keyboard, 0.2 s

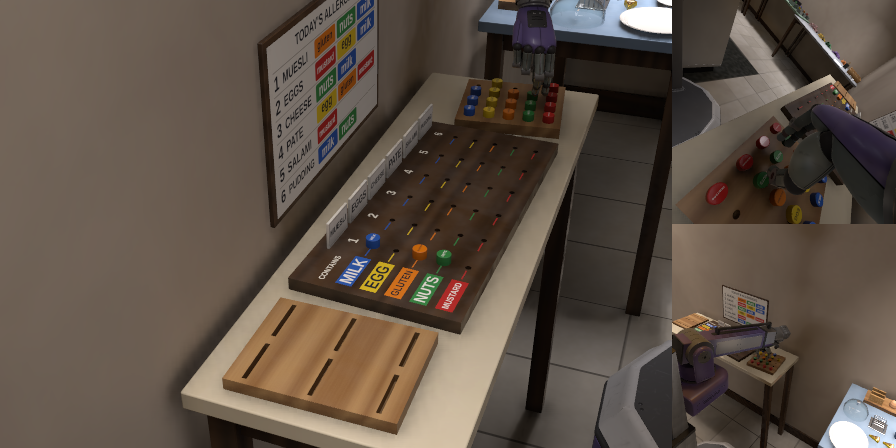R 362 674 1540, 0 100 -1, -6 -1 -100, 38, tips 14 21 122, 24 74 123, 6 74 123, -9 31 78, -19 32 70. Base. Camera 742, -1 54 84, 100 2 0

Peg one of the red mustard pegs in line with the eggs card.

> d23 f1 w33 q2 x1
